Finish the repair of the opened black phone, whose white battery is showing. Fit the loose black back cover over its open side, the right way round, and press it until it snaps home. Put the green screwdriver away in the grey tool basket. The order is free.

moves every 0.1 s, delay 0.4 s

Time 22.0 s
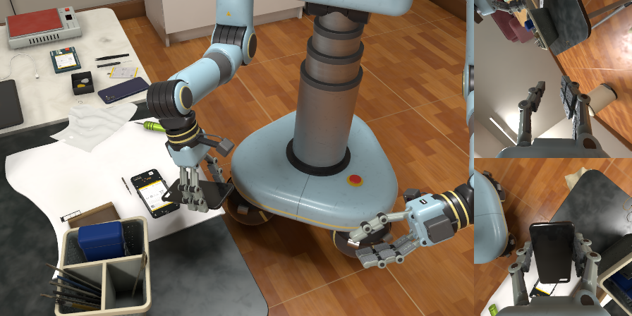C543 R478679419525596486444503417071e494636499 L548657365408533479539582458030e628634451

R457527523506515509500
R459526518505514509500
R463524515505512508500
R470518511504509507500
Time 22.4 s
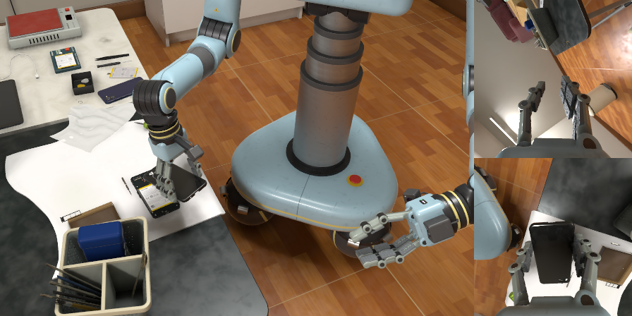C543 R463688431514599492428505431071e484637509 L548657365408533479539582458030e628634451

R479512508502506505500
R488507505501504503500
R494503502501502502500
R498501500
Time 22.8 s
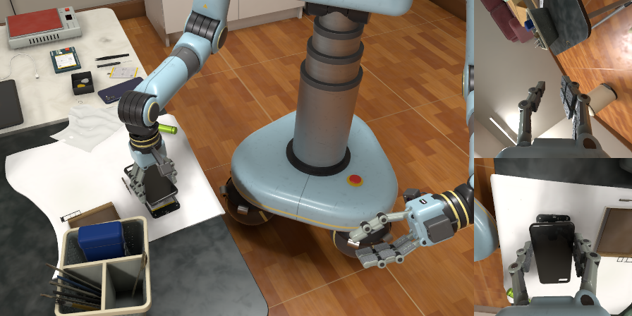C543 R447699437502600498416501446071e477636512 L548657365408533479539582458030e628634451

hold
hold
hold
hold
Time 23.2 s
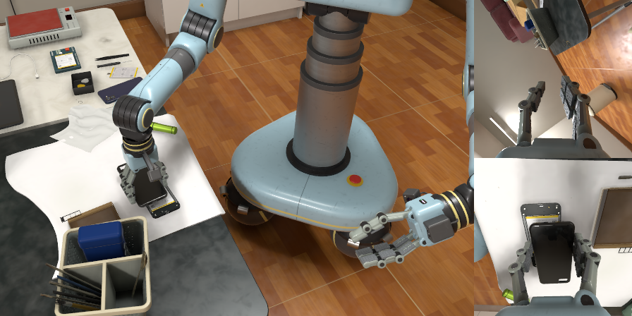C543 R443701438499600500414499449071e476636511 L548657365408533479539582458030e628634451

hold
R505500498499500501500
R510500496499500503500
R514500495499501504500
R516501494499501504500
R515502494499500504500
R512503495499500503500
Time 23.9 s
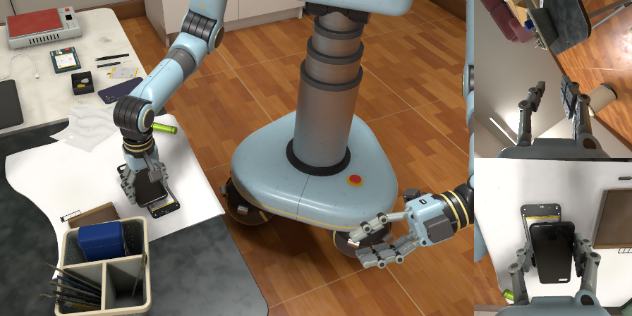C543 R445701438497600499414497449071e479636511 L548657365408533479539582458030e628634451

R507505497499500502500
R502505499
R500503500
hold
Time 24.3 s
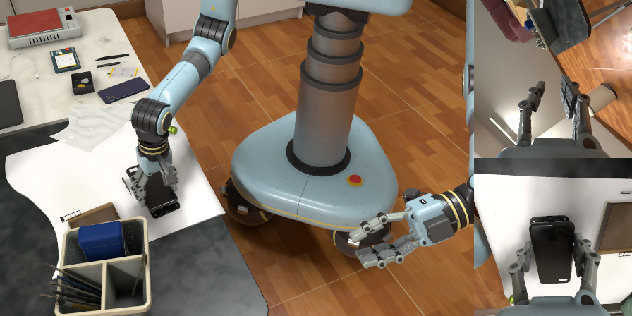C543 R451702435492600498414492449071e487638510 L548657365408533479539582458030e628634451

hold
R500500500
R500502500
R500504500
